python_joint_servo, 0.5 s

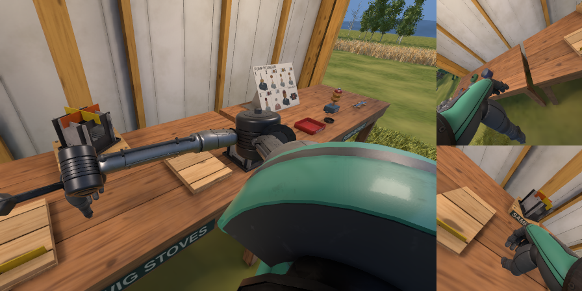R joints 75 60 -79 122 37 -83 81, 496 -207 102, 6 -4 -100, 95 -30 7, 23, tips 15 28 124, 21 66 125, 4 67 126, -12 67 121, -28 69 109. L joints 1 72 52 118 82 -105 14, 360 445 341, 0 0 -100, -100 -1 0, 96, tips 15 12 123, 21 -106 124, 4 -106 125, -13 -107 122, -28 -104 102. Torso joints 281. Base. Head -59 30. Camera 86 -78 506, 40 -74 -54, -85 -52 7
right.servo_j([1.307, 1.043, -1.379, 2.136, 0.654, -1.455, 1.416])
right.gripper.move(0.023)
right.move_thumb(0.015, 0.028, 0.124)
right.move_index(0.021, 0.066, 0.125)
right.move_middle(0.004, 0.067, 0.126)
right.move_ring(-0.012, 0.067, 0.121)
right.move_little(-0.028, 0.069, 0.109)
left.servo_j([0.025, 1.264, 0.899, 2.052, 1.433, -1.826, 0.247])
left.gripper.move(0.096)
left.move_thumb(0.015, 0.012, 0.123)
left.move_index(0.021, -0.106, 0.124)
left.move_middle(0.004, -0.106, 0.125)
left.move_ring(-0.013, -0.107, 0.122)
left.move_little(-0.028, -0.104, 0.102)
torso.move(0.281)
base.move(0.000, 0.000, 0.000)
head.move(-1.028, 0.524)

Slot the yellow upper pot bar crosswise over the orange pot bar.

right.servo_j([1.313, 0.568, -1.430, 1.822, 0.562, -1.584, 1.547])
left.servo_j([0.024, 1.261, 0.899, 2.054, 1.432, -1.826, 0.248])
